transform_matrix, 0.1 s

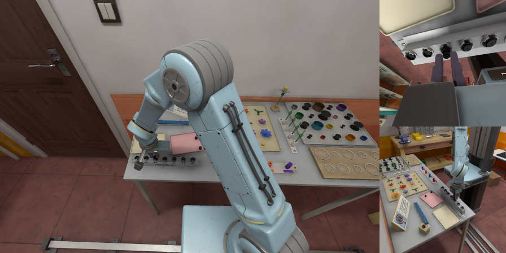R 366 348 75, 1 1 -100, -1 -100 -1, 14. Base. Camera 16 186 697, 63 1 -77, 2 -100 0
matrix: 1.000 -0.014 0.011 0.366 -0.014 -1.000 0.009 0.348 0.011 -0.009 -1.000 0.075; gripper: 0.014
base: 0.000 0.000 0.000

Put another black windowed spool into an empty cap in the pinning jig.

matrix: 1.000 -0.015 0.014 0.366 -0.015 -1.000 0.011 0.348 0.013 -0.011 -1.000 0.071; gripper: 0.012
